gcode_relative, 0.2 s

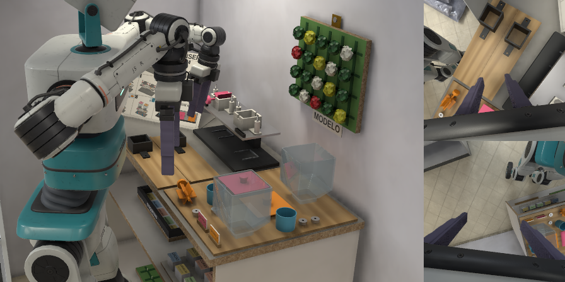R 301 -345 380, 0 0 -100, 0 100 0, 128. L 317 392 195, -22 -2 -98, 42 90 -11, 50. Base. Camera 403 -1470 908, -1 92 -40, 100 2 2

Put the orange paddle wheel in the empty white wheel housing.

T2 G91 G1 X-4.7 Y-34.8 Z-18.5 A0.2 B-1.9 C-8.1 S51.7
